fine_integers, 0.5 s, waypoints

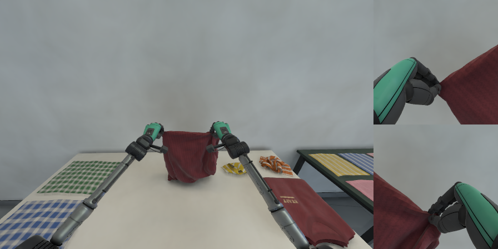R 692 -141 1211, 78 15 -61, 60 13 79, 0, tips 15 36 124, 22 48 125, 5 50 126, -13 47 122, -28 49 110. L 691 137 1204, 77 -15 -62, -61 12 -78, 0, tips 17 -49 120, 16 -61 126, 4 -47 121, -12 -49 122, -28 -52 109. Base. Head 0 26. Camera 93 0 1546, 90 0 -44, 0 -100 0
69166,-14062,121120,15224,18629,9051,0,1499,3627,12414,2165,4840,12506,500,4984,12558,-1291,4716,12190,-2788,4868,10955,69134,13653,120366,-15333,18707,-9056,0,1712,-4922,12048,1562,-6124,12632,446,-4711,12130,-1215,-4923,12198,-2802,-5178,10942,0,0,0,-6,4501

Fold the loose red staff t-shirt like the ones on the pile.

62552,-13973,114126,16084,19771,7799,0,1911,7050,10720,1804,2845,11429,438,4052,11963,-1290,4705,12186,-2785,4949,10950,62405,13689,113473,-16235,19787,-7740,0,1939,-7029,10775,1939,-3747,11714,465,-4556,12044,-1216,-4917,12199,-2797,-5175,10943,1,-4,0,-6,4504
